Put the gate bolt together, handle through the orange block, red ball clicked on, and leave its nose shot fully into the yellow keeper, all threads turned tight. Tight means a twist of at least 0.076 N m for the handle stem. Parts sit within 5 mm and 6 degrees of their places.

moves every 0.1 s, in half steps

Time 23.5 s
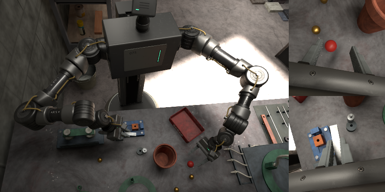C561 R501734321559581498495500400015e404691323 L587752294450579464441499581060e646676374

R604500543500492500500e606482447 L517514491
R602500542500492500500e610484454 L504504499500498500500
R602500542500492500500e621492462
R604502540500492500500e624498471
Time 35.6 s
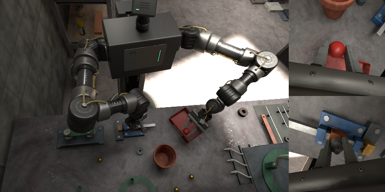C561 R510751338500600499417500444024e461657313 L576740327451579463440500580033e657668390

R500504503501610499500
R500504503501610499500e500504500
R500504503501612499500
R500504503501610499500
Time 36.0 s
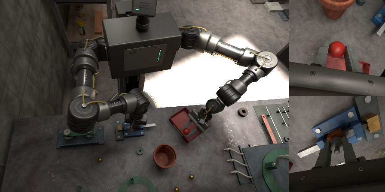C561 R510751338500600500402500521024e461657313 L576740327451579463440500580033e657668390

R500504503501610499500
R500504503501610499500e500498500
R500504503501610499500e506478506
R500504503501612499500
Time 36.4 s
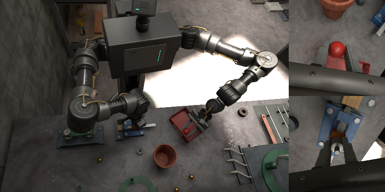C561 R510751339500600500446500584024e461656314 L576740327451579463440500580033e657668390

R500504503501612499500
R500502500501610499500e497504500
R500502500501610499500
R500502500499612499500
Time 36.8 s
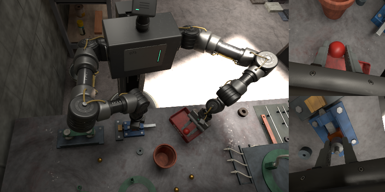C561 R510751339500600500513500599024e461656314 L576740327451579463440500580033e657668390

R500504503499604499510e501504499
R500504500500566500509
R500504500501524499500 L500500500
hold
